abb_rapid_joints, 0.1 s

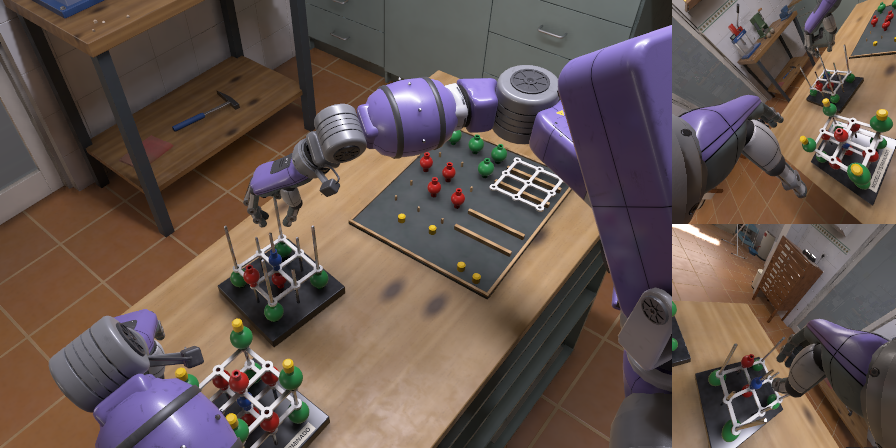R joints 119 49 -96 85 73 -52 31, 649 -221 210, 10 1 -100, 97 22 10, 26, tips 15 26 124, 24 67 125, 6 67 125, -10 40 66. L joints 103 25 -44 61 75 -86 -24, 645 131 277, 0 0 -100, -62 79 0, 96, tips 15 12 123, 21 -106 124, 4 -106 125, -13 -107 122. Torso joints 457. Base. Camera 246 419 978, 28 -63 -73, -93 -35 -6
T_ROB_R: MoveAbsJ [119.0,48.6,-95.5,85.3,73.0,-51.6,31.1], vmax, fine, tool0;
T_ROB_R: g_MoveTo 25.7;
T_ROB_R: Set_thumb [14.9,26.3,124.0];
T_ROB_R: Set_index [23.8,66.9,125.2];
T_ROB_R: Set_middle [6.2,67.2,125.1];
T_ROB_R: Set_ring [-10.3,39.9,65.9];
T_ROB_L: MoveAbsJ [102.6,24.9,-44.2,61.5,74.8,-86.2,-24.0], vmax, fine, tool0;
T_ROB_L: g_MoveTo 96.0;
T_ROB_L: Set_thumb [15.1,12.0,123.1];
T_ROB_L: Set_index [21.1,-105.7,124.2];
T_ROB_L: Set_middle [4.0,-106.2,125.3];
T_ROB_L: Set_ring [-12.5,-106.9,121.5];
Set_torso [457.5];
Set_base [0.0,0.0,0.0];

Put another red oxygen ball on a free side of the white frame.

T_ROB_R: MoveAbsJ [117.8,55.8,-95.5,89.5,74.5,-50.4,27.0], vmax, fine, tool0;
T_ROB_R: g_MoveTo 25.4;
T_ROB_R: Set_thumb [15.1,26.3,123.9];
T_ROB_R: Set_middle [6.2,67.3,125.0];
T_ROB_R: Set_ring [-10.3,40.3,65.3];
T_ROB_L: MoveAbsJ [102.5,24.9,-44.3,61.5,74.8,-86.1,-24.0], vmax, fine, tool0;
